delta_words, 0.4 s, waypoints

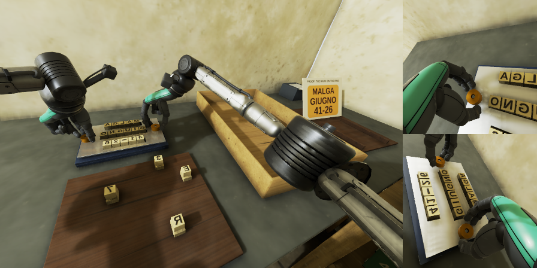R -131 289 447, -6 99 -13, -94 -1 34, 35, tips 15 22 124, 24 72 126, 6 72 125, -10 40 66, -21 39 59. L -309 286 364, 6 99 13, 89 0 -46, 35, tips 15 -22 124, 24 -71 125, 7 -72 125, -10 -40 66, -21 -39 59. Base. Head -13 14. Camera 331, 5 57 82, 100 -8 0

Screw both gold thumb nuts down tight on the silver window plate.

R down 1 tipaway 0 close 10t500504500i500492500m500495500r500500500l500500500 L right 0 tipaway 0 close 8t500496500i500504500m500505500l500501500 B500500500 E500500
